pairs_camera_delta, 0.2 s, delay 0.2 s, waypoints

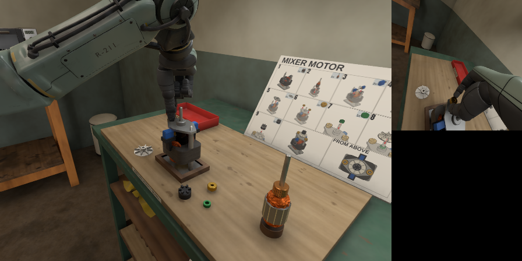R -57 -49 541, -2 90 43, 5 -43 90, 8, tips 20 37 149, 21 75 150, 9 53 76, -13 50 68. Camera 350, 2 -90 -43

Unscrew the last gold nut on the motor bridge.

position x=-2 y=+0 z=-1 rotation rx=-0.9 ry=+47.0 rz=+22.6 grip=+5 thumb thumb_x=+0 thumb_y=-5 thumb_z=+0 index index_x=-1 index_y=+3 index_z=+0 middle middle_x=-1 middle_y=-1 middle_z=+10 ring ring_x=+0 ring_y=-2 ring_z=+10
